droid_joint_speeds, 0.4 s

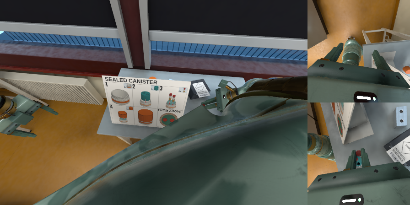R joints -49 18 52 136 111 -104 149, 168 -380 1009, 38 41 -83, 74 -67 1, 15. L joints 54 52 -49 111 121 -134 133, 419 281 1082, 1 0 -100, 57 -82 0, 89. Torso joints 457. Base. Camera 88 -33 1477, 42 -25 -87, -50 -86 0

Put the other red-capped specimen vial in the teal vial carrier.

[-0.11, -0.13, 0.07, -0.30, -0.16, -0.21, -0.59, 1.00, 0.00, 0.00, 0.00, 0.00, 0.00, 0.00, 0.00, 0.19, 0.001, 0.000, 0.000, 0.000]
